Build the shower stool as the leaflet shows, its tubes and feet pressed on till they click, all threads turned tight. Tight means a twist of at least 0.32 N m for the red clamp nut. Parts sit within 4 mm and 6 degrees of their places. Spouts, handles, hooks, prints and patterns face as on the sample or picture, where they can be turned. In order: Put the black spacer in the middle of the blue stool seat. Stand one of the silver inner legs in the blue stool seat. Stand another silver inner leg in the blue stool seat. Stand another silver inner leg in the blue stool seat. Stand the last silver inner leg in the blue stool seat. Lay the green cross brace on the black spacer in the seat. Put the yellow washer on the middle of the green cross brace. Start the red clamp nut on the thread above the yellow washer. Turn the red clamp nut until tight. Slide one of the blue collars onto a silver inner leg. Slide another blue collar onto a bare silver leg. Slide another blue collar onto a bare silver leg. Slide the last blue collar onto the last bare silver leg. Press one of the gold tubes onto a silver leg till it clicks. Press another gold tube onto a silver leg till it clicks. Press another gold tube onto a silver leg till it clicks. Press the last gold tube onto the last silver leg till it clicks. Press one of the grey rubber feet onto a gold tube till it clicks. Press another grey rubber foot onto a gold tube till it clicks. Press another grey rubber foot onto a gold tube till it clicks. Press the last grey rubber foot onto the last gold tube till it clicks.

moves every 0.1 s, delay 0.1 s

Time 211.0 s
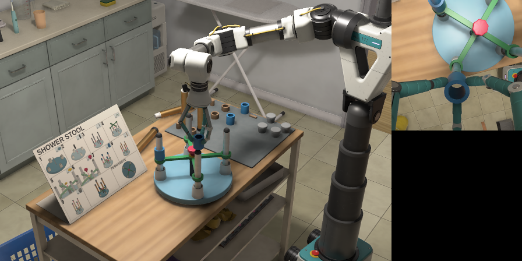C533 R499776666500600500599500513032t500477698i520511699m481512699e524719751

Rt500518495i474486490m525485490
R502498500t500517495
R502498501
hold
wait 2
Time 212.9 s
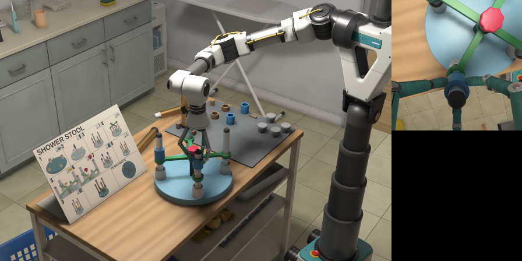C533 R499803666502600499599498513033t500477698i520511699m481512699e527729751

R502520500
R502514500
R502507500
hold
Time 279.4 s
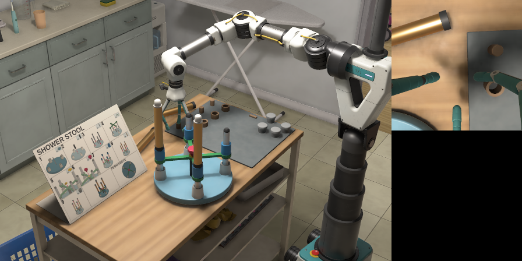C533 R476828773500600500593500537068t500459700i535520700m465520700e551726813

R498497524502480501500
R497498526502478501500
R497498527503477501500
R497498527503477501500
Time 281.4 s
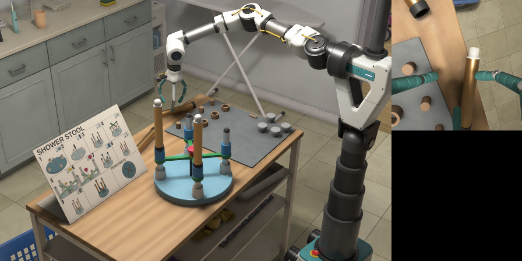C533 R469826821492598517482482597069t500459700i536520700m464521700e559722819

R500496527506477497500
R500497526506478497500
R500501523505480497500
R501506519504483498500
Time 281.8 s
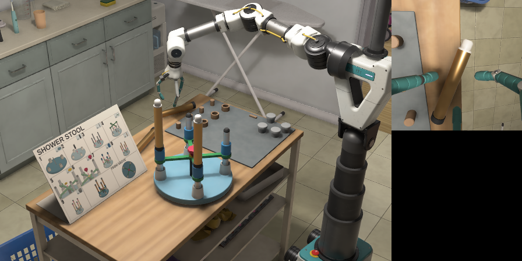C533 R468826829490597520461478589069t500459700i536520700m464521700e560721819

R501512512503489498500
R501516506
R501513501
hold
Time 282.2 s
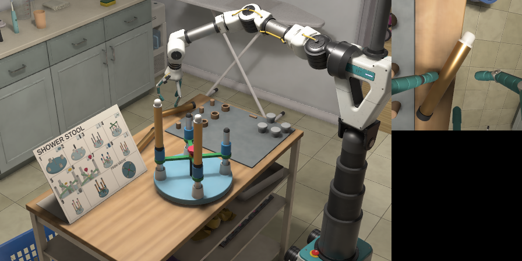C533 R468831832490597522452476584069t500459700i536520700m464521700e558723818

hold
hold
hold
R503506499500500501500
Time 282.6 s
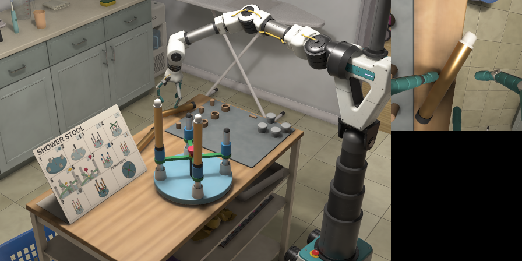C533 R468832832490597522452476584069t500459700i536520700m464521700e558723818

R503513499
R503520499
R502523499
R503523499
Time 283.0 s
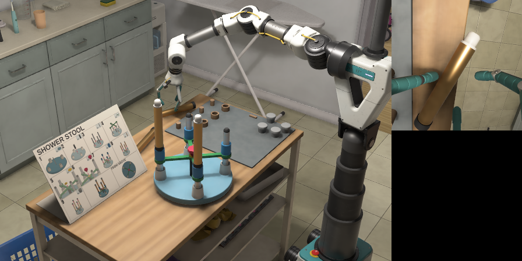C533 R468838832489597522452476584069t500459700i536520700m464521700e556724817

R502518499
R502510499
hold
hold
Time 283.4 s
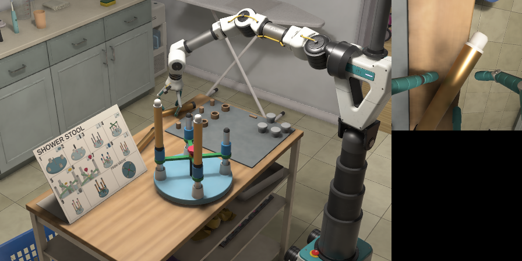C533 R468843832489597522452476584070t500459700i536520700m464521700e554726816

R502499499
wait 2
Rt500506500i494497500m505497500
Rt500511500i490494500m510494500
Rt500512500i489494500m511493500
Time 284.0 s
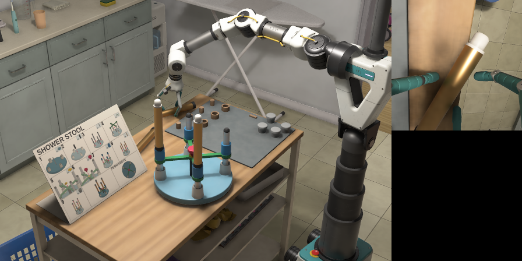C533 R468843832489597522452476584057t500465700i530517700m469518700e554726815

Rt500512500i489494500m511493500
Rt500512500i490494500m511494500
Rt500511497i485491495m515492495
Rt500527489i467479484m532480484
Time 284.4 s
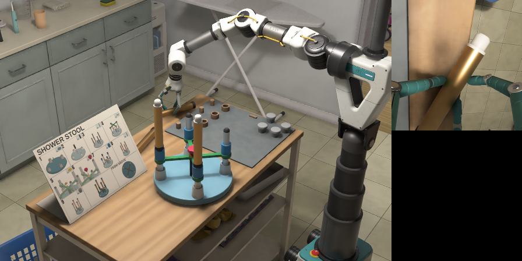C533 R468843832489597522452476584036t500474700i520514700m481514700e554726815

Rt500541481i453470471m546470471
Rt500542482m539472475
Rt500545481i466472477m535472477
Ri466471478m534471478
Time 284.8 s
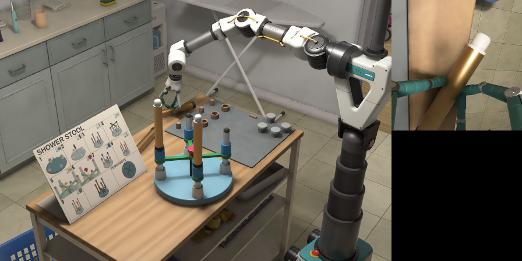C533 R468843832489597522452476584020t500475698i504512694m496512694e554726815

hold
hold
hold
R503487498
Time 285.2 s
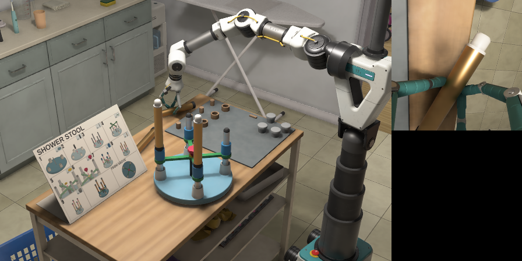C533 R468843832489597522452476584020t500475698i503512694m496512694e554726815

R503478497500502500500
R503474493497507501500
R503477490495513501500
R504480486492518502500
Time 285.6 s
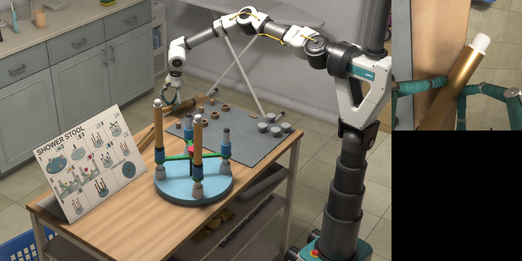C533 R468836831490597520458477588020t500475698i503512694m496512694e557724817

R504482484491521502500
R504482483490522502500
R504481483490522502500
R505482482490522502500
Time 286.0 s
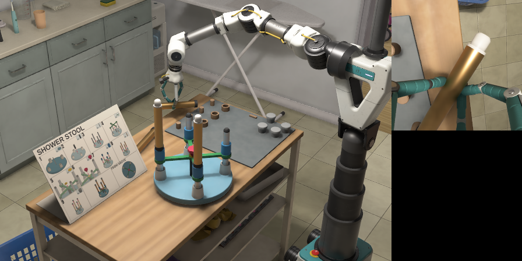C533 R469831825492599512482487597020t500475698i503512694m496512694e559722819

R505482482490522502500e506501504
R505482482490523502500
R505481483491523502500
R505482483491522500500
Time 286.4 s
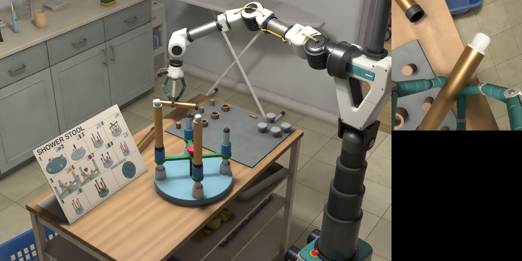C533 R470825818491600502512499599020t500475698i503512694m496512694e562720821

R504482483490522499500
R504482483490522498500
R504482483490523498500
R504482483490522497500
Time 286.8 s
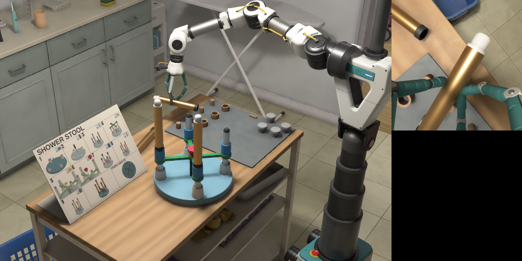C533 R471820812492599493535509593020t500475698i503512694m496512694e564719822

R504482483490522497500
R505482483491522497500
R505482484491522497500
R505482484491522497500
